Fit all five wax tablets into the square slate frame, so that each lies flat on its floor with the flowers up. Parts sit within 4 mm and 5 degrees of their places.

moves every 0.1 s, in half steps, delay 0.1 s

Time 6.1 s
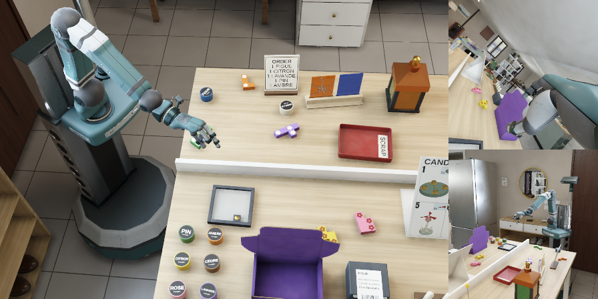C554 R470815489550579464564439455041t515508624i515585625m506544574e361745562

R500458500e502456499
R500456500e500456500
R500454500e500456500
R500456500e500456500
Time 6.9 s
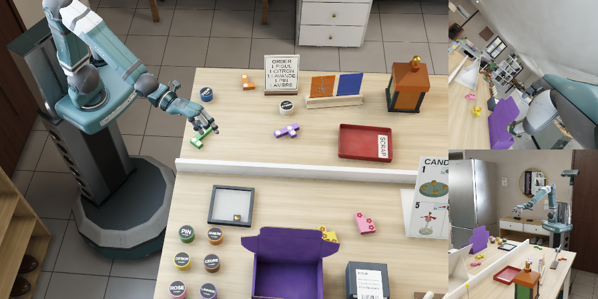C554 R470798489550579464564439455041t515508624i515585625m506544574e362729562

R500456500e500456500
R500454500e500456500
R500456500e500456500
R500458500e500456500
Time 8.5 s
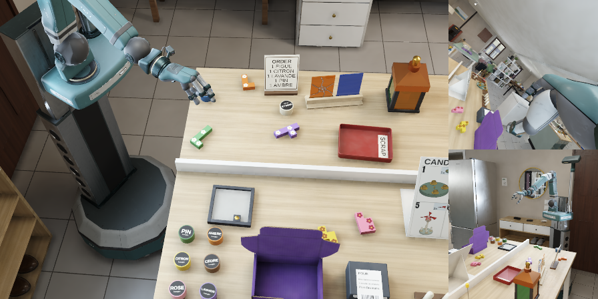C554 R470762489550579464565439455041t515508624i515585625m506544574e362693562

R500456500e500456500
R500458500e500456500
R500456500e500456500
R500456500e500456500
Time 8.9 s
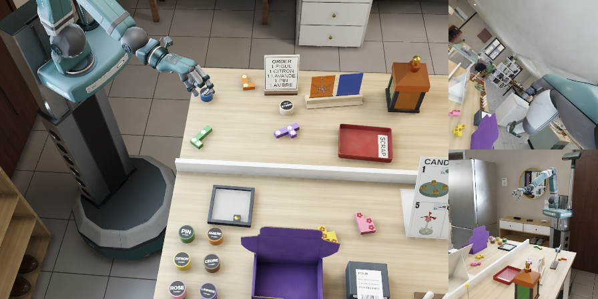C554 R470752489550579464565439455041t515508624i515585625m506544574e362682562

R500456500e500456500
R500458500e500456500
R500462500e502456499
R500468500e505458497
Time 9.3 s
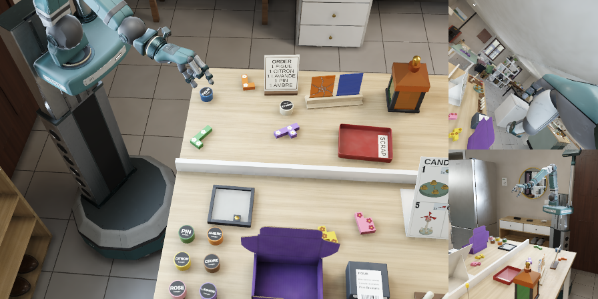C554 R470743489550579464565439455041t515508624i515585625m506544574e362673561

R500474500e505466497
R500480500e502478499
R500488500e500488500
hold
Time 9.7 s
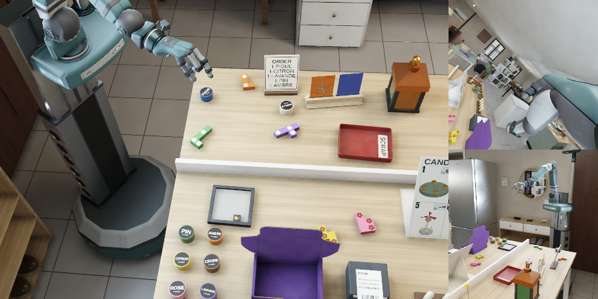C554 R471738489550579464565439455041t515508624i515585625m506544574e362668561

hold
hold
hold
R506520517501496497500t500506500i500495500
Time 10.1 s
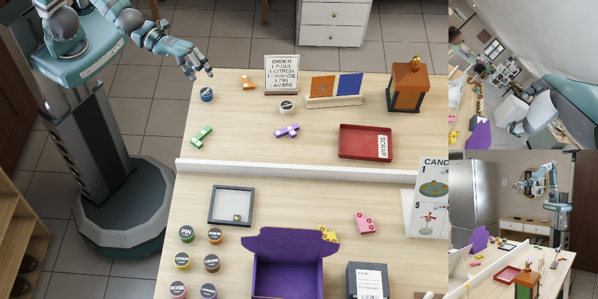C554 R471738489550579464565439455041t515508624i515585625m506544574e362667561

R513548534499494494500
R518580549498490492500i500495500
R520602557499488489500t500504500i500495500
R516616563500488487500i500495500
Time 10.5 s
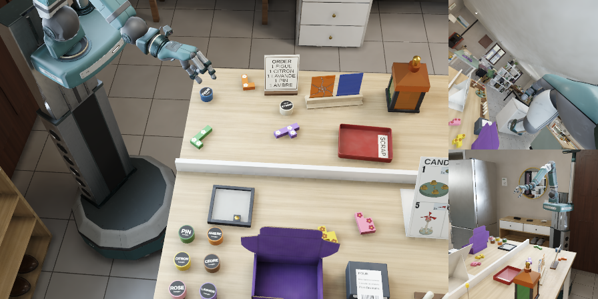C554 R474752498556576467564435459033t515514624i515579625m506544574e371669556

R512620563501488484500t500503500
R506624564502488486500i500497500
R502624562503490487500t501513498i501487498m500500498
R499624561504490489500t500504500i500496500m500500499
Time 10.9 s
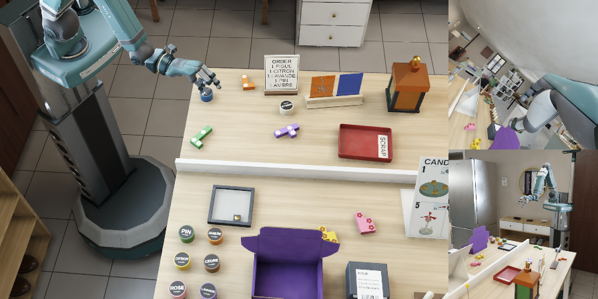C554 R475777511566570472560429463025t515519624i516573625m506544574e394679547

R497622560507490492500t500499500i500503500m500500501
R493624557510490497500i499507501m500500501
R490622556512490501500
R487620554517492507500
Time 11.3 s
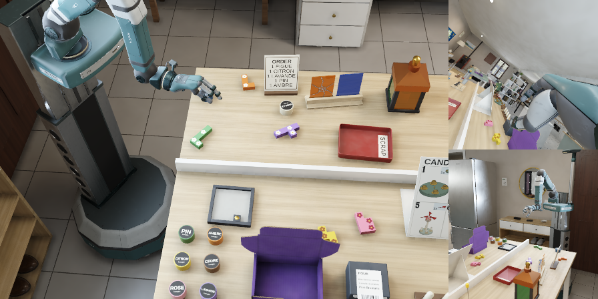C554 R474803523569569481560429463026t515518624i515575625m506543574e416699541

R484620553520494512500
R481618550525494519500
R479618547527496522500
R478614545529498526500
